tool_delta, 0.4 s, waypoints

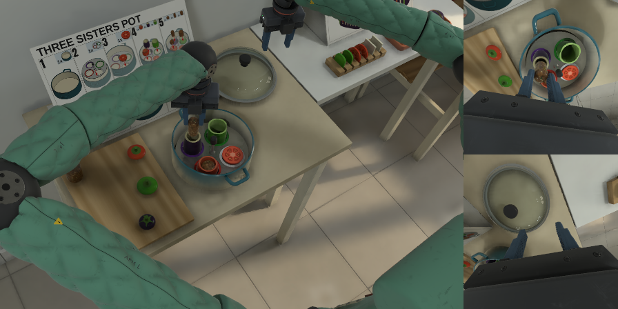R 227 955 1019, 0 100 0, 95 0 30, 58. L 3 967 738, 0 100 0, 100 0 3, 27. Base. Camera 1917, 9 83 55, 99 -10 0

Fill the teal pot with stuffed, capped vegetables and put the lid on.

R500500500500500502500 L500500522500500499498 B500500500
